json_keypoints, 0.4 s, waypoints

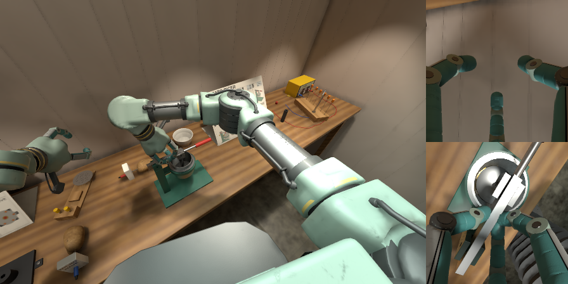R 513 17 220, 10 -31 -95, -94 -34 1, 5, tips 0 -16 146, 3 5 145, -7 5 144. L 563 305 306, 81 1 -58, -32 85 -42, 58, tips 0 37 147, 32 -18 147, -32 -19 147. Base. Head -17 45. Camera 105 -21 682, 67 -21 -71, -29 -96 0
{"right": {"points": [501.0, 54.3, 333.1, 524.8, 21.7, 219.4, 501.5, 13.2, 219.6], "thumb": [0.0, -16.4, 145.9], "index": [3.1, 5.4, 144.9], "middle": [-6.6, 5.1, 143.7]}, "left": {"points": [465.8, 303.1, 375.9, 551.1, 338.0, 289.7, 575.7, 271.7, 322.5], "thumb": [0.0, 36.9, 147.1], "index": [31.8, -18.4, 146.8], "middle": [-32.2, -18.8, 147.1]}, "base": [0.0, 0.0, 0.000], "head": [-0.298, 0.790]}

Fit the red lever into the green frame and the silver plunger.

{"right": {"points": [500.4, 56.8, 327.5, 534.0, 24.9, 214.7, 493.3, 10.1, 215.1], "thumb": [0.0, 9.6, 129.8], "index": [-23.5, -14.0, 118.8], "middle": [19.4, -11.0, 120.4]}, "left": {"points": [465.7, 302.9, 376.1, 551.0, 337.8, 289.8, 575.6, 271.3, 322.7], "thumb": [0.0, 36.7, 147.1], "index": [31.8, -18.4, 146.7], "middle": [-31.6, -18.6, 147.1]}}
